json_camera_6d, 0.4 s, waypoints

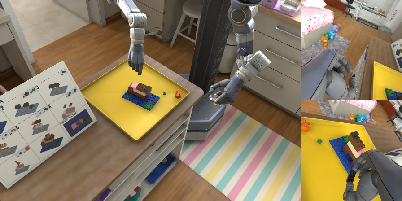R -53 -146 1218, -3 63 78, -3 78 -63, 16, tips 17 25 107, 18 67 107, 6 44 64, -10 41 57, -21 41 52. L 235 -20 1006, -83 28 49, 13 -75 65, 4, tips 17 -33 106, 18 -61 108, 7 -43 74, -10 -41 66, -22 -40 59. Base. Camera 916, 3 -64 -77
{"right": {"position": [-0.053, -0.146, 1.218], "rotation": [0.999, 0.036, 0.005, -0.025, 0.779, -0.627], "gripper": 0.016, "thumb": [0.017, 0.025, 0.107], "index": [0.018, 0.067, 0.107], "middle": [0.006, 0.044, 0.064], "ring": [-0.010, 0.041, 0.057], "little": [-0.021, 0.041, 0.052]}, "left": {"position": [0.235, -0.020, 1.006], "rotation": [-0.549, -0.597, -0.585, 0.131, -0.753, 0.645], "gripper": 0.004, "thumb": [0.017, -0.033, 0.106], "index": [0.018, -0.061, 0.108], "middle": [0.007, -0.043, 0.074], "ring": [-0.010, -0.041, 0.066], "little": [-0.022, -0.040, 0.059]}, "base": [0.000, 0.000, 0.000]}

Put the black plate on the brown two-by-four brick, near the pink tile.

{"right": {"position": [-0.054, -0.118, 1.158], "rotation": [0.951, 0.249, -0.181, -0.308, 0.749, -0.587], "gripper": 0.001, "thumb": [0.017, 0.028, 0.105], "index": [0.017, 0.062, 0.106], "middle": [0.007, 0.045, 0.063], "ring": [-0.010, 0.043, 0.056], "little": [-0.022, 0.042, 0.050]}, "left": {"position": [0.235, -0.021, 1.006], "rotation": [-0.549, -0.598, -0.585, 0.132, -0.752, 0.645], "gripper": 0.004, "thumb": [0.017, -0.033, 0.106], "index": [0.019, -0.061, 0.107], "middle": [0.007, -0.043, 0.074], "ring": [-0.010, -0.040, 0.066], "little": [-0.021, -0.040, 0.059]}, "base": [0.000, 0.000, 0.000]}
